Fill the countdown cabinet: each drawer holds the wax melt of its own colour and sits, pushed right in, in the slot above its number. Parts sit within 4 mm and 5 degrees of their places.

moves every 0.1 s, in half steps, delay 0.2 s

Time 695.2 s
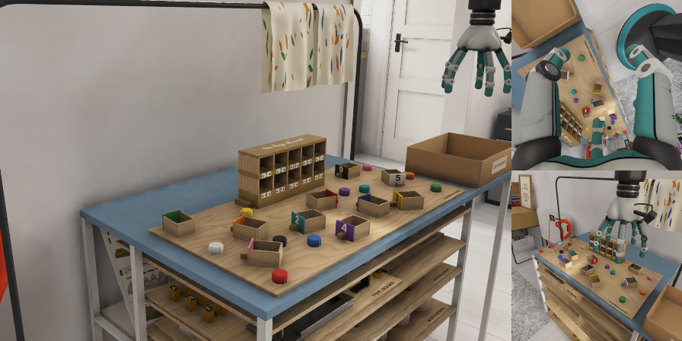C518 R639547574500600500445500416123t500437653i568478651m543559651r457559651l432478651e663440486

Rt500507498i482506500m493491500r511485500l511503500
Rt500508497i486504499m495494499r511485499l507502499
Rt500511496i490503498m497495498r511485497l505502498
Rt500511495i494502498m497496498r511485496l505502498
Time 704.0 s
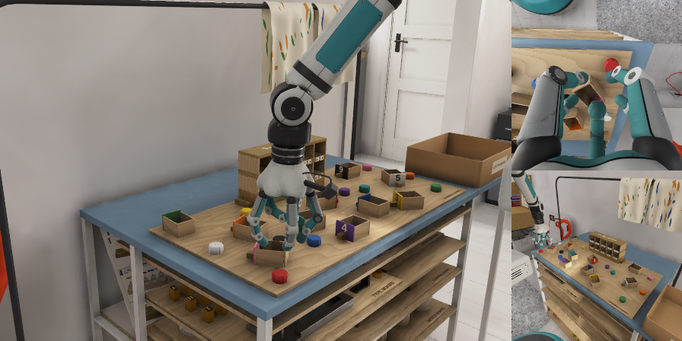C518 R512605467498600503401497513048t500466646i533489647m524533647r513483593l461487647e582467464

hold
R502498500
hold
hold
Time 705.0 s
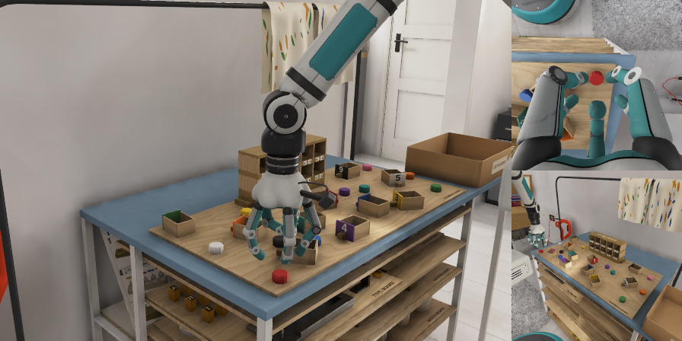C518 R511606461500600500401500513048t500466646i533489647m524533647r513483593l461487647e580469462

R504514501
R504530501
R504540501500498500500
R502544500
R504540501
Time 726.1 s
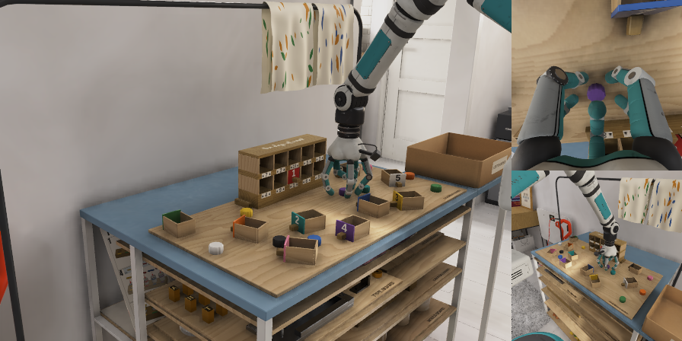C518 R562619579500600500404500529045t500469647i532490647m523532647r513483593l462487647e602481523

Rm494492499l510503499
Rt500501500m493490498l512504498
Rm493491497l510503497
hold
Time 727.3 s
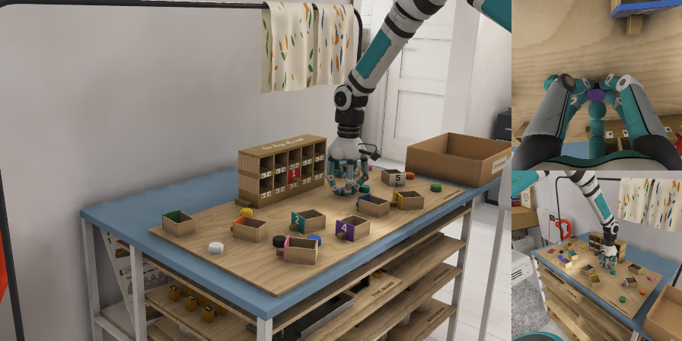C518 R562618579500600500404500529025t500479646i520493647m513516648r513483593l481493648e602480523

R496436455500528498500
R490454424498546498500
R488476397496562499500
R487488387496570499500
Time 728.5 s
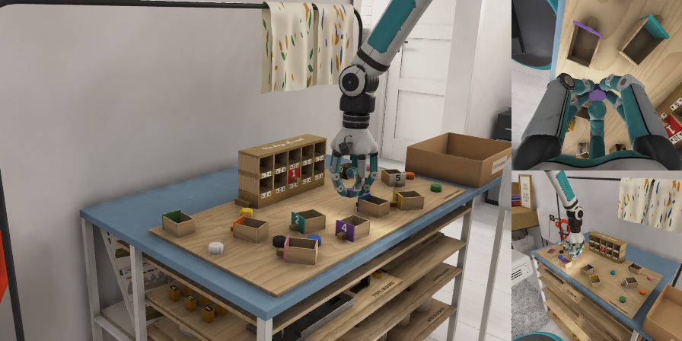C518 R555602527499600497486503599025t500481645i520494646m513516648r513483593l481494647e605457493

R495494459498526502500
R498496482498514502500
hold
R504498501498500500500
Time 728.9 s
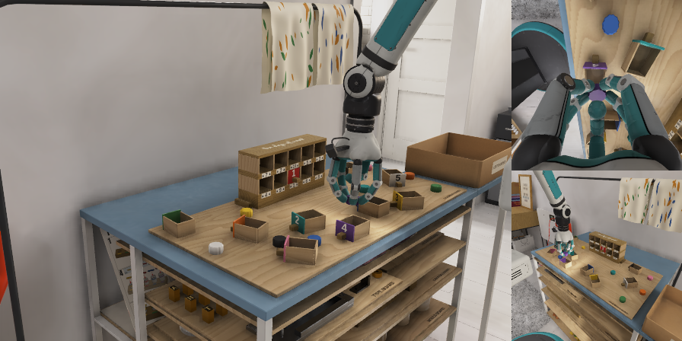C518 R554600512497600497517504598025t500481645i520494646m513516648r513483593l481494647e606454486

hold
hold
R502498500
hold
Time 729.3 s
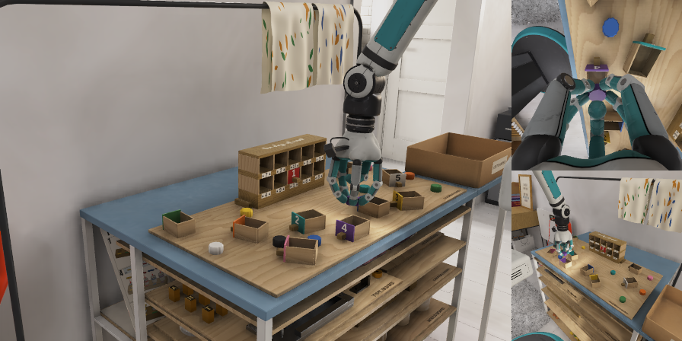C518 R554600512497600496519505598025t500481645i520494646m513516648r513483593l481494647e606454485

hold
R504498503
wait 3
R502520500
R502542500500502500500
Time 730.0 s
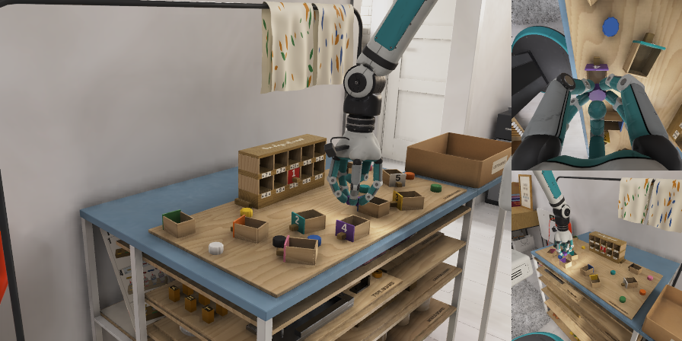C518 R554600512497600496519505598025t500481645i520494646m513516648r513483593l481494647e606454486

R502548500
R504538501
R504522501
hold
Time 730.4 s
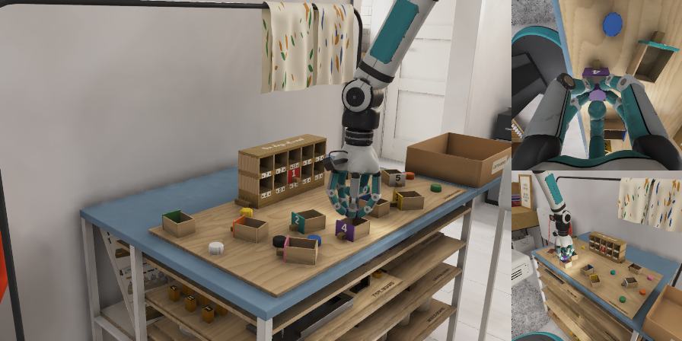C518 R554609512497600496520505598025t500481645i520494646m513516648r513483593l481494647e601457488

hold
hold
Rt500487499i507498499m505506499l493498499
Rt500490497
Rt500489497i507498499m504506499l493498499
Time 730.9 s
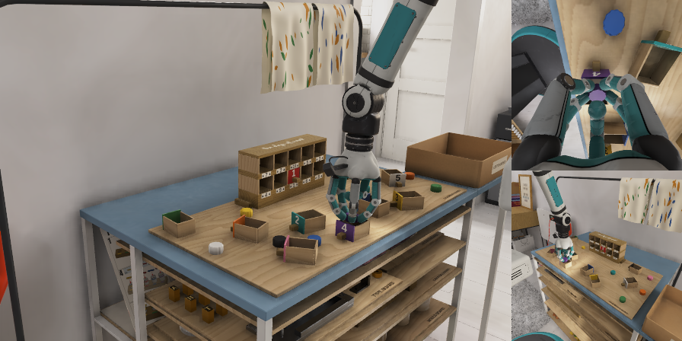C518 R554610512497600496520505598025t500480645i520494646m513517648r513483593l481494647e599459490

Rt500493501i509497500m505507499l493497499
Rt500495503i508497501m505508500l491497500
Rt500498504i505498502m506509500l489496501
Rm504508500l490496501
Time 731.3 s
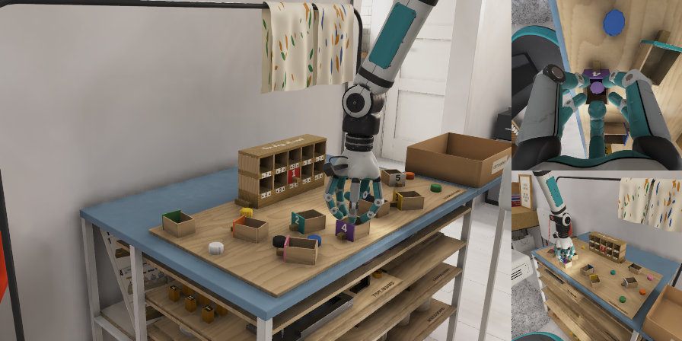C518 R554610512497600496520505598039t500468642i528491645m518523646r513483593l474492646e599459490

hold
hold
R489496488507500493500
R479496477514498486500
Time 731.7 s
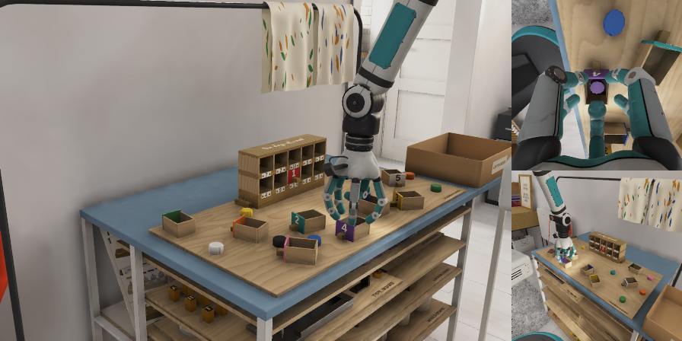C518 R554610512497600496520505598047t500466646i533489647m523532646r513483593l463488646e599459490

R473506472521498479500
R475516476524500475500
R484524486521500479500
R495524493516500484500
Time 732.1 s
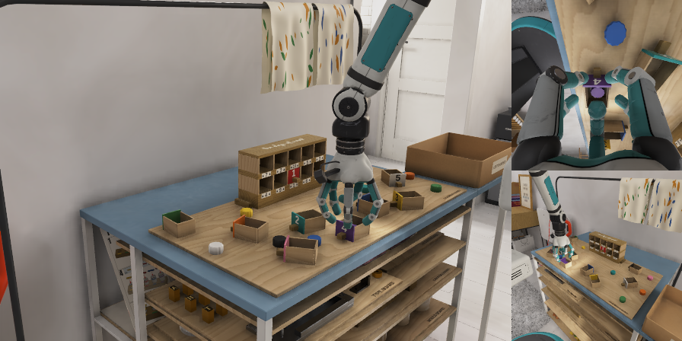C518 R550611508507600505519493598048t500466646i533489647m524533646r513483593l462487646e594461485

R500514498509500491500
hold
hold
hold
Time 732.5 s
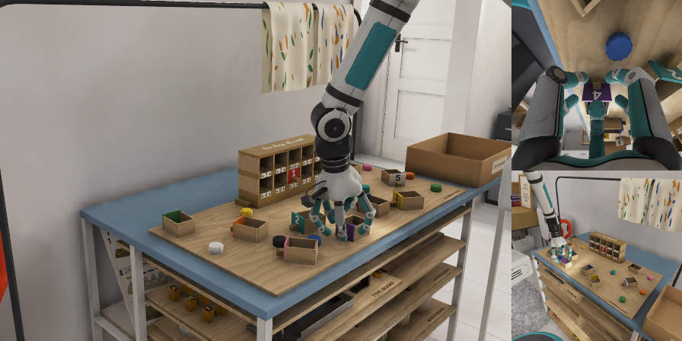C518 R548616506519596518517479596048t500466646i533489647m524533646r513483593l462487646e585467481

Rm495492501l509503501
hold
Rm494492500l510503500
Rm496495499l506502499
Rm496495499l506503499
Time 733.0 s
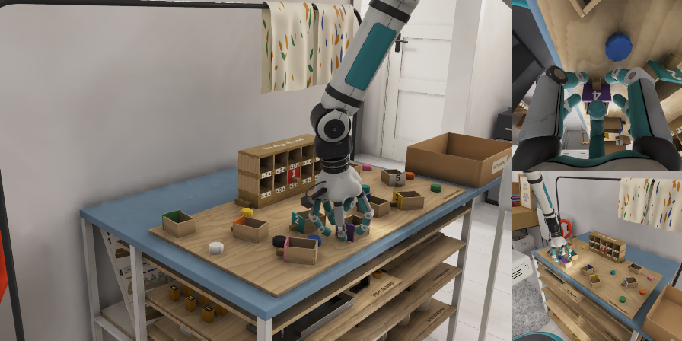C518 R548615506519597518517479596043t500466646i533489647m520527647r513483593l468489647e585467481

Rm494492498l508504497
Rm492490497l511505496
Rm490489495l513507495
Rm489488493l514508493
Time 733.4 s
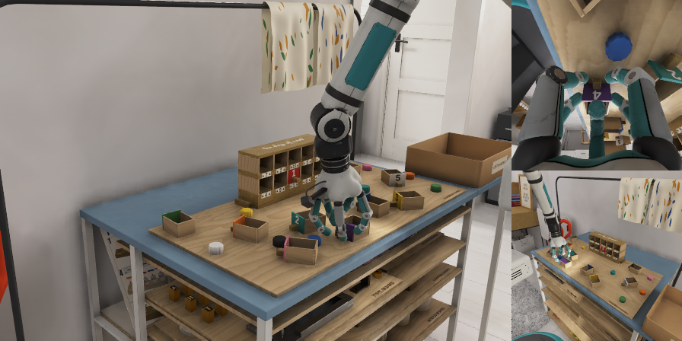C518 R548615506519597518517479596042t500466646i533489647m519525648r513483593l470489648e585467481

Rm488488493l515509493
hold
hold
R504476501
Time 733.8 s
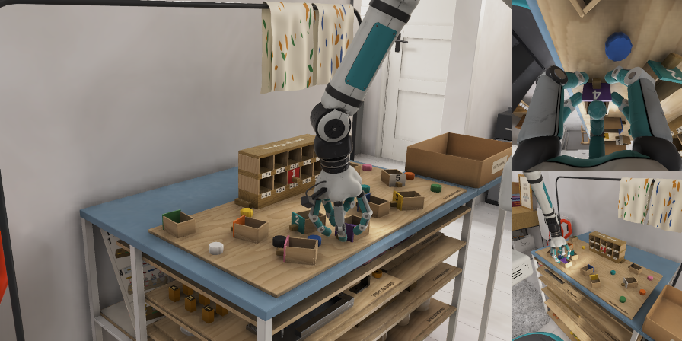C518 R548615506519597518517479596041t500466646i533489647m519524648r513483593l471489647e585467481

R502452502500496500500
R497438510500484500500
R491438519500468498500
R484460532500448498500
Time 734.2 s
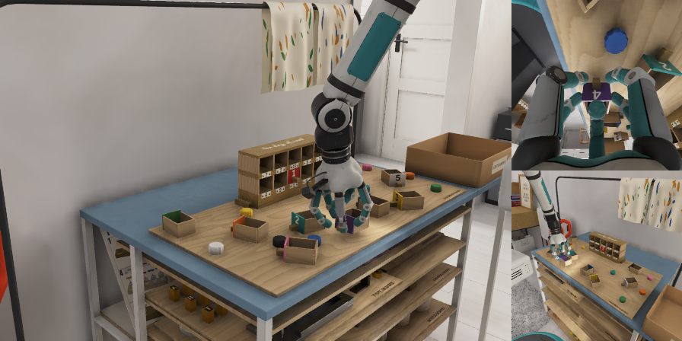C518 R548607507518597519512479597041t500466646i533489647m519524648r513483593l471489647e591462479

R478486541502434498500
R476498543502430500500
R476498543502428500500
R476498543502428500500
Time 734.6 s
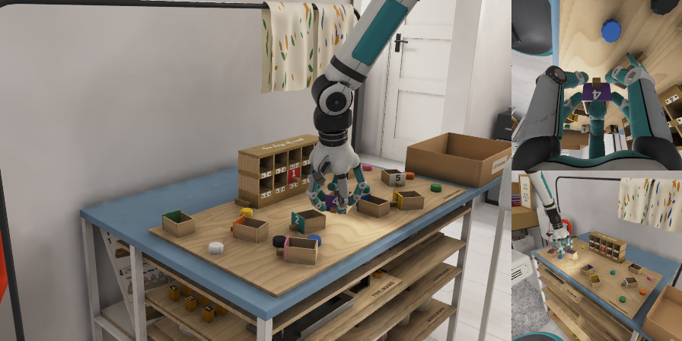C518 R543602514511596525474478594041t500466646i533489647m519524648r513483593l471489647e594459480

R476498543502428500500
R476498545502428502500
R478498543504428503500
R480498540504436503500
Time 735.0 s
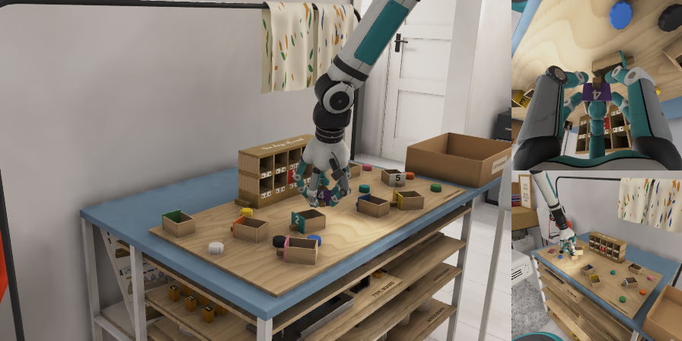C518 R536602525494596527425477562041t500466646i533489647m519524648r513483593l471489647e595460484

R483498536502444500500
R481498534502450500500
R477502537502454502500
R475504539500458502500
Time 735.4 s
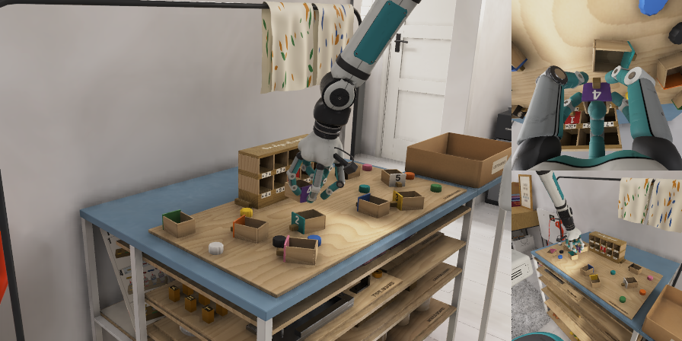C518 R531602533482596523406476524041t500466646i533489647m519524648r513483593l471489647e596461489

R472504541500466502500
R473506537502480500500
R478506525502492500500
R490502511
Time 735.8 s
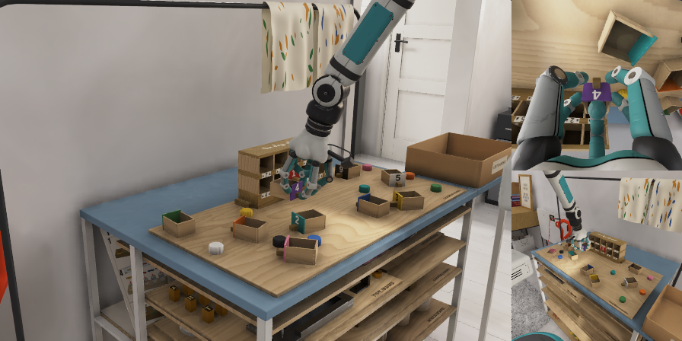C518 R525604540476595518403475501041t500466646i533489647m519524648r513483593l471489647e595464494

hold
R504498501
hold
hold
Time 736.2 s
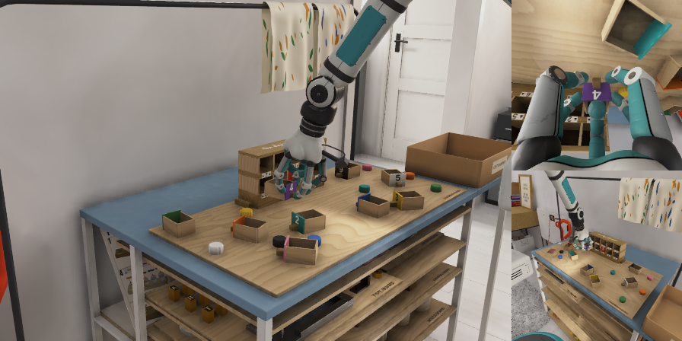C518 R523605543476595519403475500041t500466646i533489647m519524648r513483593l471489647e593466496

R495498505498500500500
R490498511498502500500
R490498513
R492498511
R501498508
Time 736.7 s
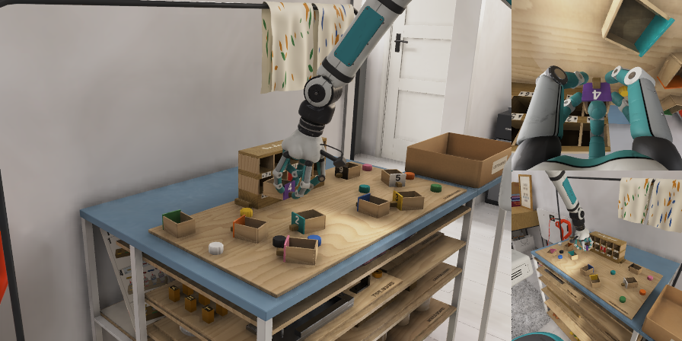C518 R522605544476595518403476500041t500466646i533489647m519524648r513483593l471489647e592467497

R505498509
R499498508500504500500
R493498505500506500500
R490498503500510502500
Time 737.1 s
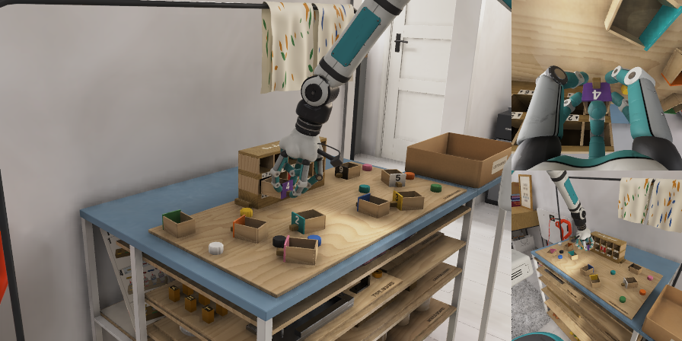C518 R521605546476595518403476501041t500466646i533489647m520524648r513483593l471490647e592468498

R485498504502514502500
R481500507502514502500
R480502511502512502500
R482502514503508504500
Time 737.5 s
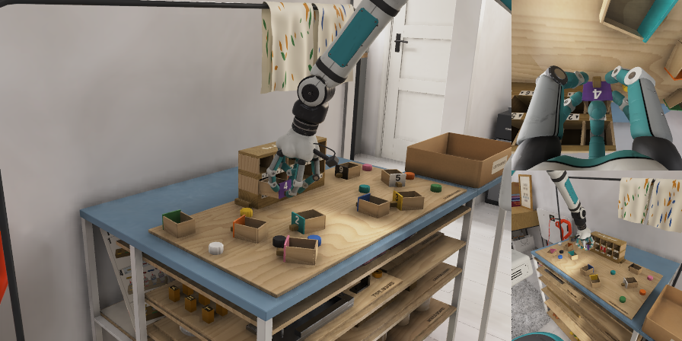C518 R518605547477595520404475509041t500466646i533489647m521523647r513483593l472489647e590470498

R484500514505504505500
R486500512505502505500
R488500513505500505500
R495498507503500504500
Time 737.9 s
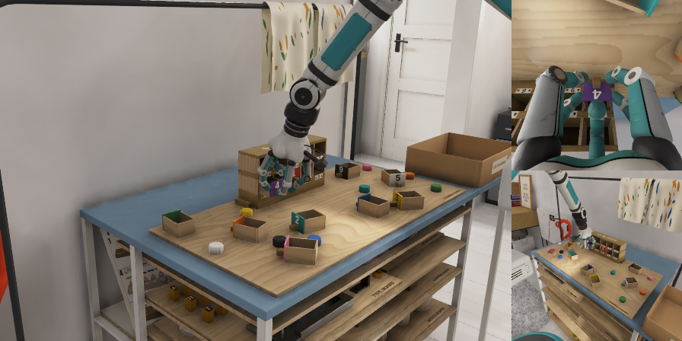C518 R514605549476594523405473513041t500466646i533489647m521523648r513483593l472489647e588472498

hold
R502498500
hold
Rm506508500l490497500
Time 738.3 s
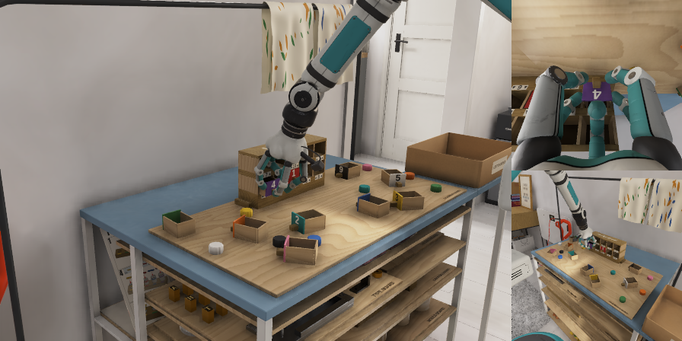C518 R512606551474593526405470513041t500466646i533489647m520523648r513483593l472489647e587472499

Rl492498499
Rm506507499l493497498
Rm504507499l492497499
Rm500503500l495499501
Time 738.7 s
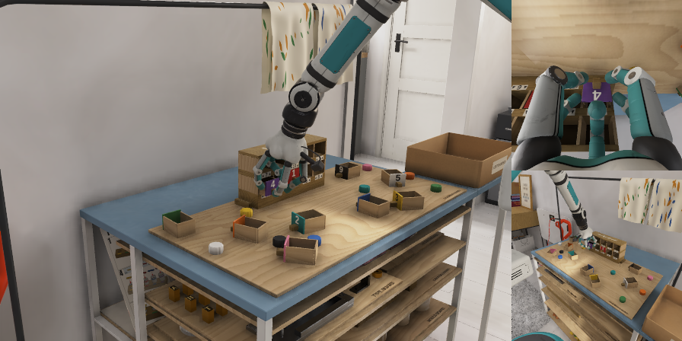C518 R512606551474593526406470513047t500466646i533489647m525529647r513483593l465487646e587472499

Rm498502500l498501501
hold
hold
hold
hold
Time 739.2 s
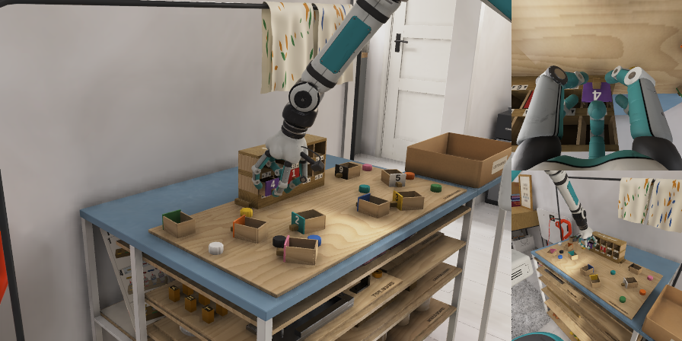C518 R512606551474593526405470513048t500466646i533489647m525533647r513483593l461487646e587472499

R516500486495506495500
R534506474487512490500
R549512480482516487500
R559516494478520485500
R554516505480520487500
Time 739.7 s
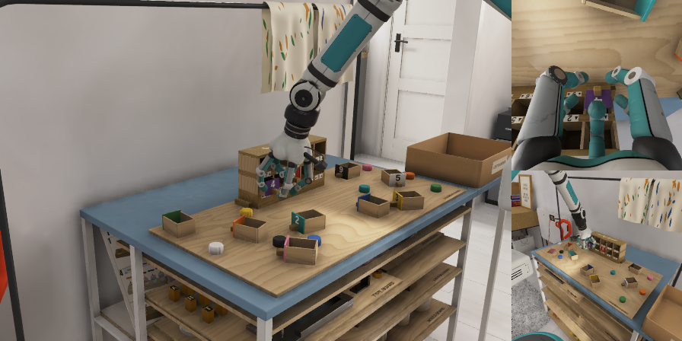C518 R518607547481596520405477522048t500466646i533489647m525533647r513483593l461487646e588471499

R541512512483514492500
R519506511491508495500
R501500510
R495498507
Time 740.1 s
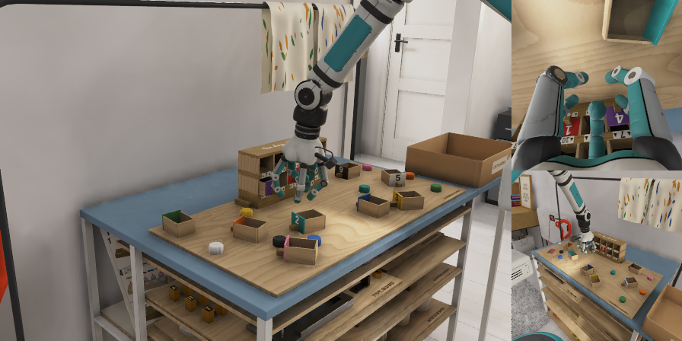C518 R527610548490599510407487534048t500466646i533489647m525533647r513483593l461487646e589473502

R495498507
R495498509
R492498511
R490498511
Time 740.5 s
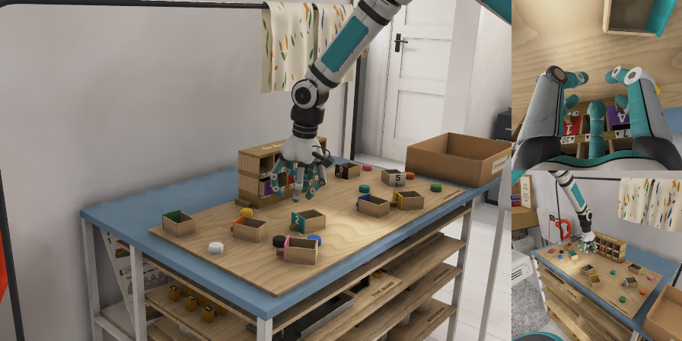C518 R525610550491599510407488535048t500466646i533489647m524533647r513483593l461487646e589474503

R490498511m499500500
R492498511
R492498511
R493498509
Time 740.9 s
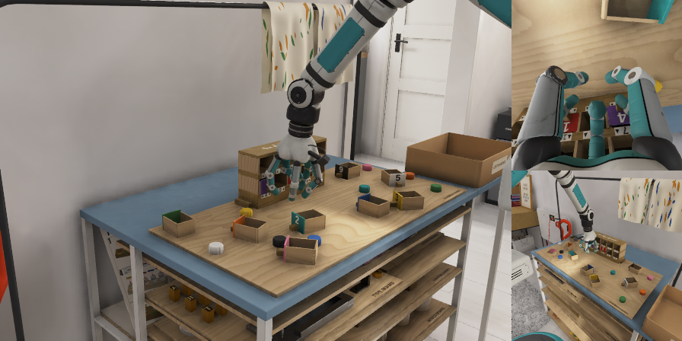C518 R523610552491599510407488535048t500466646i533489647m524533647r513483593l461487646e588476504

R495498505
R497498504
Rm500502500
Rm500505500
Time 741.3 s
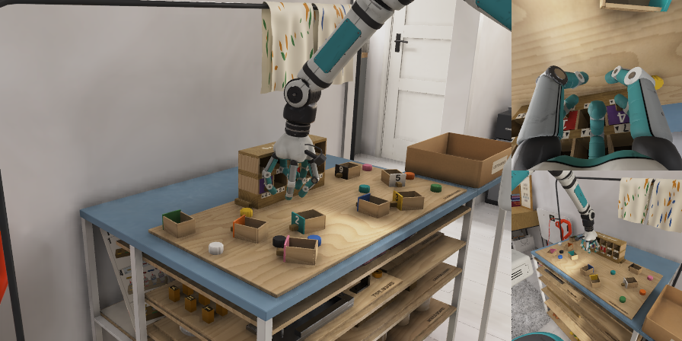C518 R521610554491599510407488535047t500466646i533489647m524531646r513483593l461487646e587477505

Rm500507501
R504496499m500509501
R515488490m500510502
R530480484500506500500m500510501
R554480501498522498500m501501500
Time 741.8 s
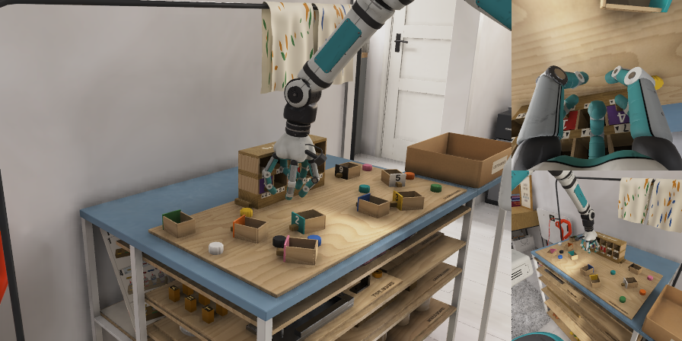C518 R522610553490599510407488535050t500466646i533489647m524537647r513483593l461487646e588476504

R575486526496538497500m500495499
R592494551492552497500m500493499
R600496566492560497500
R601498572492564497500m500497500
